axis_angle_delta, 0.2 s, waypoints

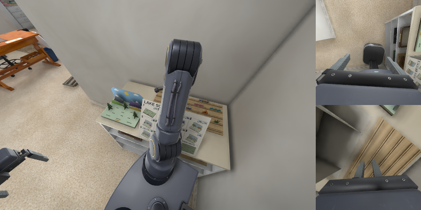R 218 -535 978, 0 0 -100, 77 -64 0, 22. L 420 150 1153, 0 0 -100, 0 -100 0, 110. Base. Head -58 52. Camera 12 -65 1590, 33 -52 -78, -85 -53 0

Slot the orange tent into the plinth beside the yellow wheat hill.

right position: -5.0 -2.3 -0.7; rotation: -0.01 0.04 -1.00 8.6
left position: 0.0 0.0 0.0; rotation: -0.29 -0.94 0.14 0.1
